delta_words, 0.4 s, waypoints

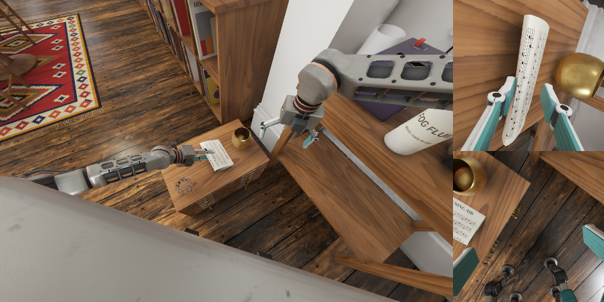R 207 474 292, 0 100 0, 96 0 -27, 144. L -96 732 361, 67 65 37, 56 -76 32, 40. Camera 1121, 0 89 46, 100 0 0

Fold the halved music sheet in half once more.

R right 0 L left 30 up 27 near 18 tipaway 2 cw 8 tipleft 11
